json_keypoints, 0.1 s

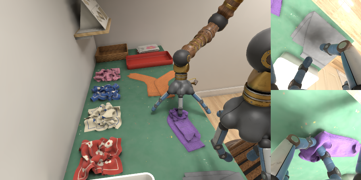R 544 -74 27, 7 26 -96, 27 93 27, 5, tips 0 -12 176, 139 0 163, 0 13 175, -139 0 163. L 517 361 229, 0 0 -100, -99 10 0, 35, tips 0 28 179, 146 0 157, 0 -27 178, -143 0 160. Base. Camera 769 649 644, -1 -85 -52, -99 7 -10
{"right": {"points": [535.5, -104.6, 142.9, 540.8, -85.3, 23.9, 547.7, -61.8, 30.7], "thumb": [0.0, -12.4, 175.7], "index": [138.8, 0.0, 163.1], "middle": [0.4, 12.7, 175.3], "ring": [-138.7, 0.0, 163.2]}, "left": {"points": [516.9, 361.1, 348.7, 489.7, 363.6, 228.6, 544.8, 357.9, 228.8], "thumb": [0.0, 27.5, 179.0], "index": [146.2, 0.0, 157.4], "middle": [-0.2, -27.4, 178.4], "ring": [-142.9, 0.2, 160.4]}, "base": [0.0, 0.0, 0.000]}

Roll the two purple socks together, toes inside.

{"right": {"points": [535.8, -101.7, 142.2, 541.8, -80.0, 23.9, 547.2, -61.5, 29.3], "thumb": [0.0, 10.6, 159.7], "index": [130.8, 0.0, 169.1], "middle": [0.2, -20.7, 149.4], "ring": [-130.7, 0.0, 169.2]}, "left": {"points": [517.0, 361.2, 348.7, 489.8, 363.7, 228.6, 544.9, 357.9, 228.8], "thumb": [0.0, 27.8, 178.3], "index": [146.4, 0.0, 157.6], "middle": [-0.3, -27.3, 178.5], "ring": [-146.4, 0.2, 156.9]}, "base": [0.1, 0.1, 0.000]}
